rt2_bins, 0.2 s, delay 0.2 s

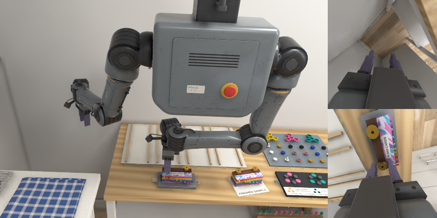R 153 90 837, 0 0 -100, -100 6 0, 34. L 466 527 851, 0 0 -100, -80 -60 0, 47. Base. Camera -809 143 1692, 86 -2 -51, 0 -100 5

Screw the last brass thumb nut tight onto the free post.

0 128 128 128 128 128 197 162 128 128 128 128 128 128 127 128 128 128
